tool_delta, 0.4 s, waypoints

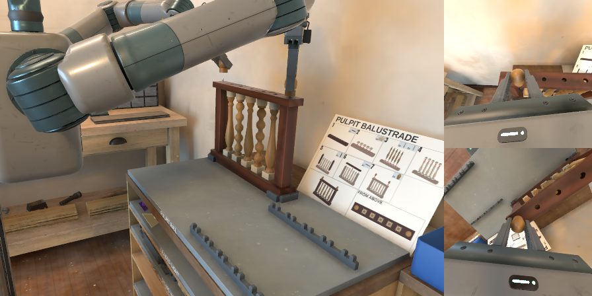R 206 123 1017, 1 100 0, 26 -1 97, 36. L 12 86 1310, 57 67 47, 64 -1 -77, 36. Base. Camera 497, 1 30 95, 100 -3 0

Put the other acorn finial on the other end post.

R500500501500500500488 L512454536507501493488 B500500500
